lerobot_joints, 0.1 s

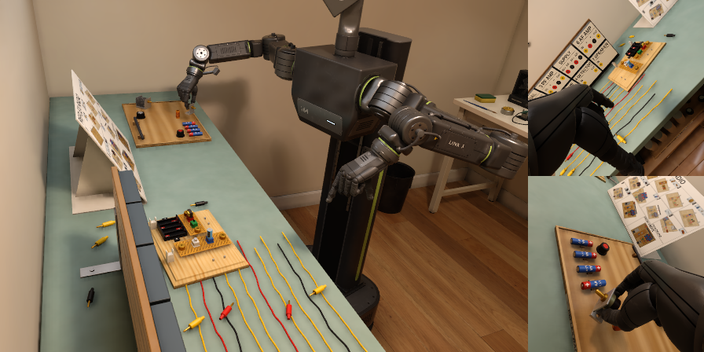R joints 94 125 -102 101 117 -59 -59, 253 -566 70, 0 0 -100, 91 42 0, 8, tips 13 25 104, 13 54 105, 5 38 53, -9 36 47, -18 35 43. L joints 126 105 -110 130 92 -70 2, 378 360 182, 0 0 -100, -91 42 0, 60, tips 13 11 103, 13 -88 104, 5 -36 62, -9 -33 56, -18 -33 51. Torso joints 648. Base. Camera 1073 869 679, -57 -66 -48, -78 62 8
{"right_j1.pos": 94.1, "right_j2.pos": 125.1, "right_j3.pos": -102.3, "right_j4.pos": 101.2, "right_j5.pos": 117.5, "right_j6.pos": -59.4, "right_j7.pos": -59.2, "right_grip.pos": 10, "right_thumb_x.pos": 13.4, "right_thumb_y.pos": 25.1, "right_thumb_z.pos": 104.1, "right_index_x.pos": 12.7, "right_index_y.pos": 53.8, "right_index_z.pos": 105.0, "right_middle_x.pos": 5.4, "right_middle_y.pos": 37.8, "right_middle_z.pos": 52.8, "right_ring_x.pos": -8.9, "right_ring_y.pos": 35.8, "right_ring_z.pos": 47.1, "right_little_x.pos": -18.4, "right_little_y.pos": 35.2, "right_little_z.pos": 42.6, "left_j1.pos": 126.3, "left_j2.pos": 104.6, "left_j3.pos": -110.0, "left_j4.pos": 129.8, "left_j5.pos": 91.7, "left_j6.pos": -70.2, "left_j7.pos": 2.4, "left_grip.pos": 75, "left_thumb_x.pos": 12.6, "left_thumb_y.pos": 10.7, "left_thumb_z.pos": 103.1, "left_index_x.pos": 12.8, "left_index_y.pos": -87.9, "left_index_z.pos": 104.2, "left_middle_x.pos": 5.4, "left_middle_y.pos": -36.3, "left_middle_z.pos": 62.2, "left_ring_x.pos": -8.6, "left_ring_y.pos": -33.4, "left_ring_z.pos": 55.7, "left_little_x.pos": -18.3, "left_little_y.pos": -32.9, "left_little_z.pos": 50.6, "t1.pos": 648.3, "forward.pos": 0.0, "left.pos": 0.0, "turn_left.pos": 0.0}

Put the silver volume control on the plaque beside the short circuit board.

{"right_j1.pos": 93.4, "right_j2.pos": 124.9, "right_j3.pos": -101.4, "right_j4.pos": 104.3, "right_j5.pos": 116.6, "right_j6.pos": -58.6, "right_j7.pos": -56.7, "right_grip.pos": 0, "right_thumb_x.pos": 14.6, "right_thumb_y.pos": 46.0, "right_thumb_z.pos": 96.2, "right_index_x.pos": 16.5, "right_index_y.pos": 32.6, "right_index_z.pos": 96.3, "right_middle_x.pos": 5.4, "right_middle_y.pos": 37.9, "right_middle_z.pos": 52.8, "right_ring_x.pos": -9.1, "right_ring_y.pos": 36.1, "right_ring_z.pos": 47.1, "right_little_x.pos": -18.1, "right_little_y.pos": 35.3, "right_little_z.pos": 42.4, "left_j1.pos": 126.3, "left_j2.pos": 104.7, "left_j3.pos": -110.0, "left_j4.pos": 129.8, "left_j5.pos": 91.7, "left_j6.pos": -70.2, "left_j7.pos": 2.3, "left_grip.pos": 75, "left_thumb_x.pos": 13.2, "left_thumb_y.pos": 10.0, "left_thumb_z.pos": 103.5, "left_index_x.pos": 12.8, "left_index_y.pos": -89.2, "left_index_z.pos": 103.7, "left_middle_x.pos": 5.4, "left_middle_y.pos": -36.1, "left_middle_z.pos": 62.7, "left_ring_x.pos": -8.3, "left_ring_y.pos": -33.4, "left_ring_z.pos": 56.0, "left_little_x.pos": -18.2, "left_little_y.pos": -32.9, "left_little_z.pos": 50.5, "t1.pos": 648.3, "forward.pos": 0.0, "left.pos": 0.1, "turn_left.pos": 0.0}
